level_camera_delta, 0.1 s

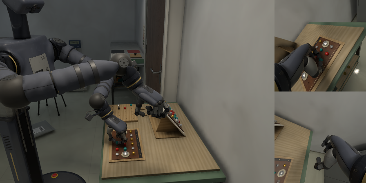R 52 372 639, 0 100 0, 98 0 -20, 28, tips 16 17 107, 16 77 108, 6 43 74, -10 40 66, -21 39 59. L -87 598 793, 0 100 0, -93 0 36, 3, tips 18 -34 106, 18 -58 108, 6 -45 62, -10 -42 56, -22 -42 51. Base. Camera 625, 0 39 92, 100 -1 0

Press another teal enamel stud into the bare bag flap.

R500500500500500500501t500500499i500500500m500500500r500500500l500500499 L499503500500500500497t501492496i502509495m500501501r500500500l500500500 B500500500
